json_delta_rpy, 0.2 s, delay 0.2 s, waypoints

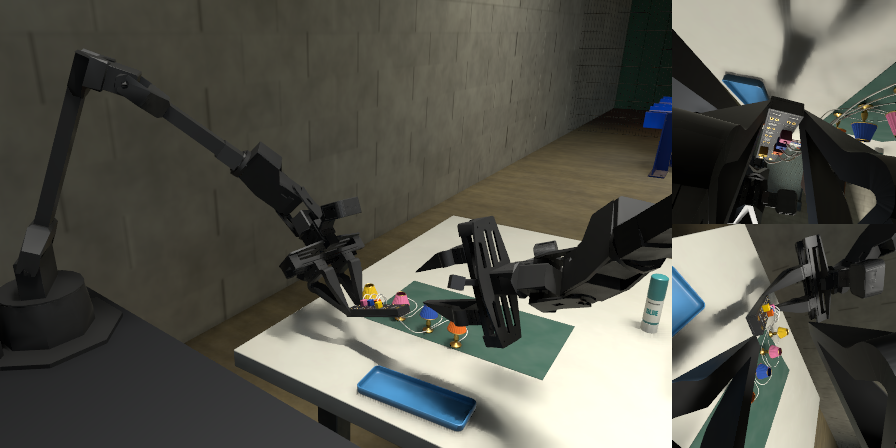R 348 -45 149, 12 92 -38, 9 37 92, 40. L 364 97 67, -11 -74 -67, 99 -10 -4, 24. Camera -212 -357 459, 72 61 -33, 64 -77 0

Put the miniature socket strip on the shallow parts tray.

{"right": {"position": {"x": -9.2, "y": -30.9, "z": 40.6}, "rotation": {"roll": -0.7, "pitch": 0.3, "yaw": 0.0}}, "left": {"position": {"x": -28.3, "y": -42.6, "z": 0.1}, "rotation": {"roll": 11.2, "pitch": 0.7, "yaw": 7.0}, "grip": 0.22}}
